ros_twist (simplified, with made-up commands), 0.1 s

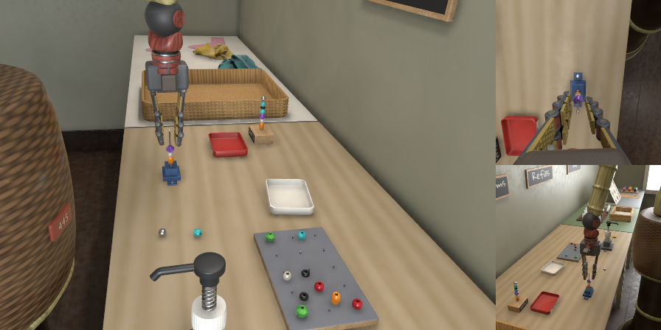R 265 444 113, 0 0 -100, -95 -31 0, 26. Camera 471 -476 531, -1 88 -47, 100 4 5

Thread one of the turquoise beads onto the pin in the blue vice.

twist: {linear: {x: 0.004, y: -0.008, z: 0.137}, angular: {x: 0.01, y: 0.00, z: 0.35}}
gripper: {position: 0.026}
